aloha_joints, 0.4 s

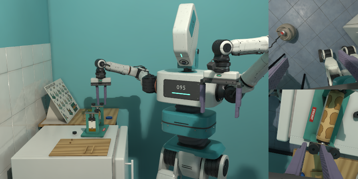R joints 87 143 -71 110 -81 106 -67, 54 -608 171, 1 1 -100, 59 -81 0, 34. L joints -12 137 35 111 -42 88 -140, 353 263 299, 0 0 -100, 0 -100 0, 128. Torso joints 354. Base. Camera 1494 613 607, -82 -55 -18, -55 83 -1
[-0.202, 2.389, 0.618, 1.931, -0.725, 1.528, -2.452, 1.00, 1.523, 2.488, -1.235, 1.919, -1.415, 1.845, -1.170, 0.26, 0.354, 0.000, 0.000, 0.000]

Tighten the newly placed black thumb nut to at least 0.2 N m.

[-0.201, 2.389, 0.619, 1.929, -0.723, 1.530, -2.453, 1.00, 1.524, 2.488, -1.231, 1.927, -1.420, 1.849, -2.091, 0.26, 0.353, 0.000, 0.000, 0.000]
